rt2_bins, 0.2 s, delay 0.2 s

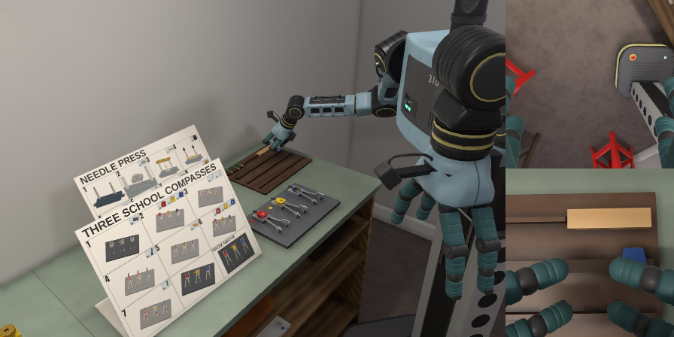R 332 -631 56, 32 -37 -87, -77 -64 -1, 26, tips 19 -21 109, 19 21 109, -19 21 109, -19 -21 109. L 351 447 469, 0 0 -100, 0 -100 0, 112, tips 19 66 131, 19 -66 131, -19 -66 131, -19 66 131. Base. Camera 622 794 814, -12 -85 -51, -98 17 -5

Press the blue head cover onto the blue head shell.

0 126 120 124 128 128 128 197 128 128 128 128 128 128 128 128 128 128 128 128 128 128 128 128 128 128 0 128 128 128 128 128 128 128 128 128 128 128 128 128 128 128
